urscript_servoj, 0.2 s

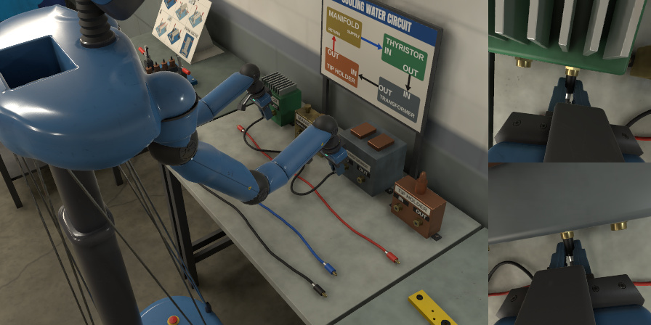R joints -12 32 70 0 -83 12, 685 -90 58, 33 7 -94, 1 -100 -7, 17. L joints 10 31 72 0 -83 -10, 682 325 57, 33 6 -94, 1 -100 -6, 17. Torso joints 711. Base. Camera -262 -1134 1223, 38 68 -63, 84 -54 -6
servoj([-0.2055, 0.5587, 1.2278, -0.0028, -1.4411, 0.2107]) # right
rq_move(210) # right
servoj([0.1780, 0.5394, 1.2610, -0.0036, -1.4569, -0.1815]) # left
rq_move(210) # left
set_torso([0.711])
set_base([0.000, 0.000, 0.0000])

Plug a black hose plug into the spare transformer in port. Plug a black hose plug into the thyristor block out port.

servoj([-0.2050, 0.5501, 1.2415, -0.0039, -1.4388, 0.2093]) # right
rq_move(142) # right
servoj([0.1783, 0.5353, 1.2666, 0.0006, -1.4511, -0.1897]) # left
rq_move(142) # left
set_base([0.000, 0.000, 0.0003])
